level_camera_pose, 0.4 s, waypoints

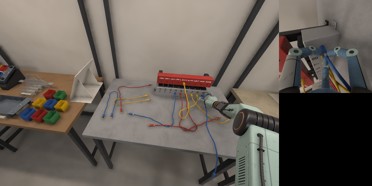R 520 647 684, -13 39 91, -54 74 -39, 11, tips 0 -17 131, 10 7 133, -9 6 132. Base. Camera 1566, 0 66 75, 100 0 0
R630662421487539591446574461011t500500500i500500500m500500500 B500500500

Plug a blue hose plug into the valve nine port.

R630661420487540591445574460000t500513492i479487482m519488483
